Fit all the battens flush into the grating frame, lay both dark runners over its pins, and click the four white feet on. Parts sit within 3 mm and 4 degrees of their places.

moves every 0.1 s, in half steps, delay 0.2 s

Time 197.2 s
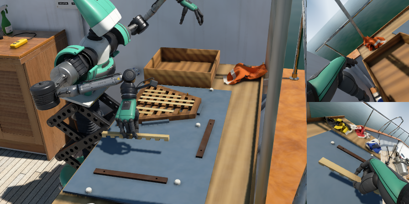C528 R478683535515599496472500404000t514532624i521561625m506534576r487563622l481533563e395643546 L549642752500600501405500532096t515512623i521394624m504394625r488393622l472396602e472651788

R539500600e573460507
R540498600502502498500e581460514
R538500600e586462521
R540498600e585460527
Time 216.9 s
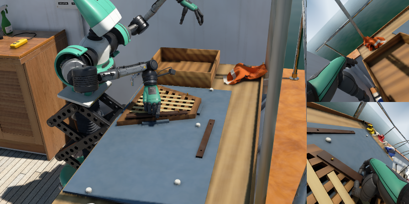C528 R495696583499600500511500401010t518529606i518564608m507544565r490542557l478541552e430634552 L549642752500600501405500532096t515512623i521394624m504394625r488393622l472396602e473651788

R500504498
R500502498
hold
hold
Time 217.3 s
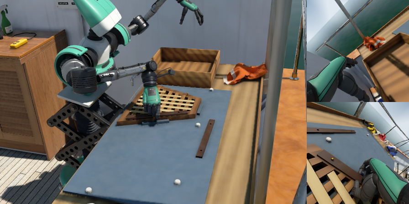C528 R496697582500600502511502401010t518529606i518564608m507544565r490542557l478541552e429634552 L549642752500600501405500532096t515512623i521394624m504394625r488393622l472396602e473651788

Ri501496499
Rt500501500i500499500
Rt500499500i500501500
Rt500498500
Rt500497500i500502500
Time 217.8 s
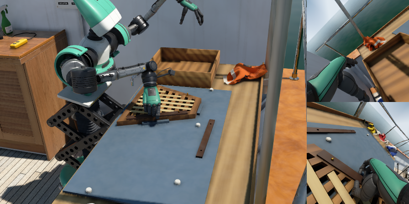C528 R496697582500600502511502401011t518528607i518564608m507544565r490542557l478541552e429634552 L550642752500600501405500532096t515512623i521394624m504394625r488393622l472396602e473651788

Rt500497500i500502500
Rt499495500i499506500m500500501r500499501l500500501
Rt499497500m500499505r500500503
Rm500500506r500500504l501497503
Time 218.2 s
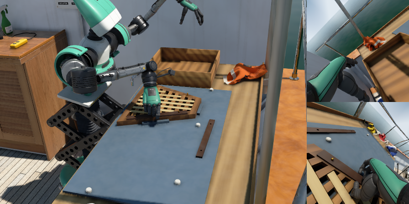C528 R496697582500600502511502401017t517524607i517568608m507544565r490542558l478541553e429634552 L550642752500600501405500532096t515512623i521394624m504394625r488393622l472396602e473651788

Rm500500506r500499504l501498504
Rm500500504r499500503l500499502
Rm500499503r499500502l500500502
Rr500500502l500500502
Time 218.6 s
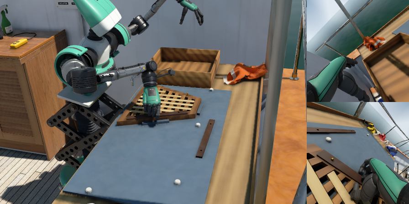C528 R496697582500600502511502401020t517522607i517571608m507544572r490541563l479539556e429634552 L550642752500600501405500532096t515512623i521394624m504394625r488393622l472396602e473651788

hold
Rl500500502
R498498500r500499501
R498486500
R502474500502498500500r500499501e494486501
R512470491500492500500
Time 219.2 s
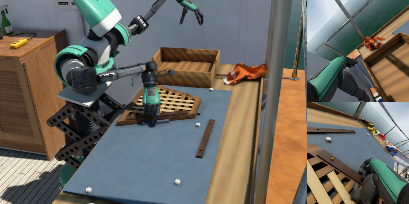C528 R495696582500600502511501401020t517522607i517571608m507543574r490541565l478539559e429634552 L550642752500600501405500532096t515512623i521394624m504394625r488393622l472396602e473651788

R525472481500484500500
R539484469500474500500
R551494459500466498500
R556498455500462498500
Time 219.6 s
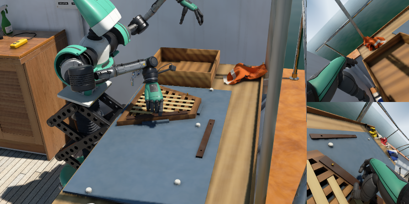C528 R501690579500600502522502403020t517522607i517571608m507543574r490540566l478539559e427632551 L549642752500600501405500532096t515512623i521394624m504394625r488393622l472396602e473651788

R556500455500462498500
R556500455500462498500e489502498
R556500455500462498500
R556500455500464498500
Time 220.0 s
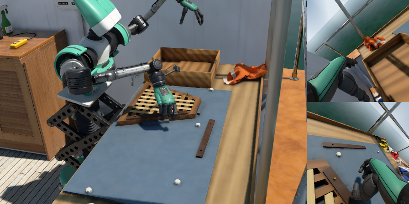C528 R513690569500600502548502412020t517522607i517571608m507543574r490540566l478539559e424634550 L549642752500600501405500532096t515512623i521394624m504394625r488393622l472396602e473651788

R554500456500464498500
R554500456500462498500
R556500455500462498500
R556502455499462496500
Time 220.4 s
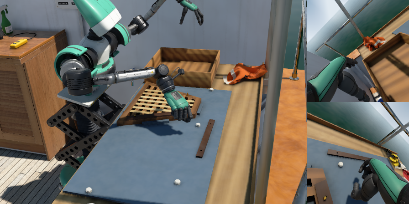C528 R525690560500600502570501429020t517522607i517571608m507543574r490540566l478539559e425635550 L550642752500600501405500532096t515512623i521394624m504394625r488393622l472396602e473651788

R556502455499462496500e520504506
R556502455500462498500
R556500457500464498500
R549510461500468498500
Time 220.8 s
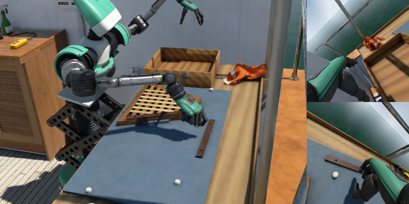C528 R537690550501600501587500451020t517522607i517571608m507543574r490540566l478539559e430637551 L549642752500600501405500532096t515512623i521394624m504394625r488393622l472396602e473651788

R542522467500472498500
R526532480500482498500
R511536494
R500524500
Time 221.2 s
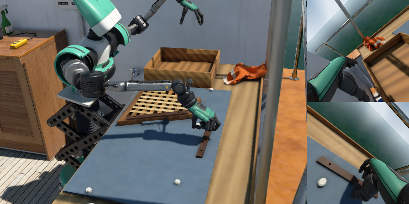C528 R546694543501600501595500470020t517522607i517571608m507543574r490540566l478539559e437641554 L550642752500600501405500532096t515512623i521394624m504394625r488393622l472396602e473651788

hold
hold
hold
R501510504
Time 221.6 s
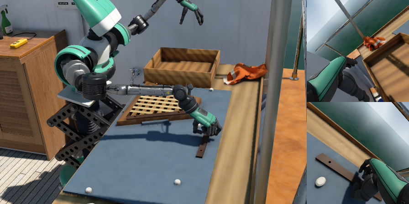C528 R546697543501600501595499470020t517522607i517571608m507543574r490540566l478539559e437642554 L549642752500600501405500532096t515512623i521394624m504394625r488393622l472396602e473651788

R499520506
R499524504
R498520500
R500512500
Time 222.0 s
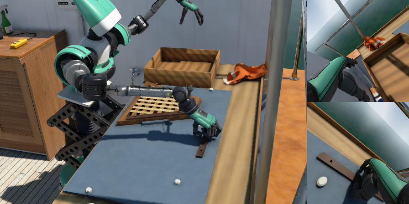C528 R546701544502600501595499470020t517522607i517571608m507543574r490540566l478539559e437644554 L550642752500600501405500532096t515512623i521394624m504394625r488393622l472396602e473651788

R500504500498500500500
hold
hold
Rt500503500i500497500
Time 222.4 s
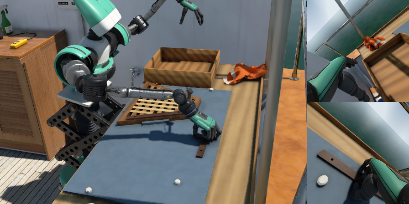C528 R546702544501600500595499470020t517522607i517571608m507543574r490540566l478539559e438644554 L549642752500600501405500532096t515512623i521394624m504394625r488393622l472396602e473651788

Rt501505500i501495500
hold
Ri500495500
Ri500495500
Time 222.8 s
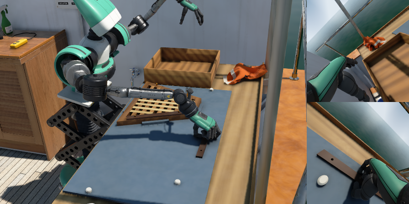C528 R546703544501600500595499470014t517526607i518567608m507543574r490540566l478539559e438644554 L550642752500600501405500532096t515512623i521394624m504394625r488393622l472396602e473651788

Rt500502499i501495500
Rt499499500i500499500
Rt499501499i500498499m500500499r500500499l501500499
Rt500503498m500500497r500500497l501500497
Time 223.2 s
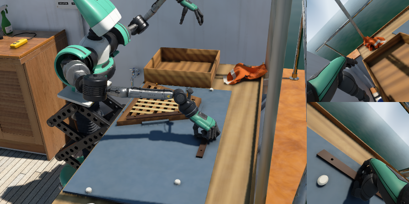C528 R546703544501600500595499470011t517527607i518563608m507543574r490540566l478539559e438644554 L550642752500600501405500532096t515512623i521394624m504394625r488393622l472396602e473651788

Rt501505499i501496499
Rm500500497r500500497l501500497
Rm500500497r500500497
Rm500500497l500500498
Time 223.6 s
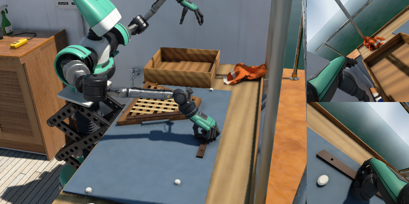C528 R546703544501600500595499470010t518528607i518563608m507543571r490540563l479539556e438644554 L549642752500600501405500532096t515512623i521394624m504394625r488393622l472396602e473651788

R500498500t500503498i500496498m500500497r500500497l500500498
R500492500e502488502
R500486500m500501498r500501498l500501498e502486502
R500478502e498492500
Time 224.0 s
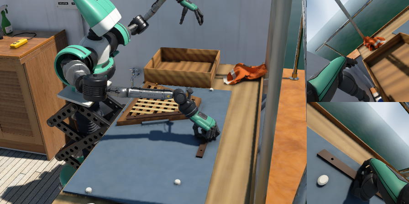C528 R546702544501600500595499470010t518529607i518564608m507543567r490540559l479539554e438643554 L550642752500600501405500532096t515512623i521394624m504394625r488393622l472396602e473651788

R498472500
R498466500i501495498m500501498r499501499l500501499
R500458500
R502454500
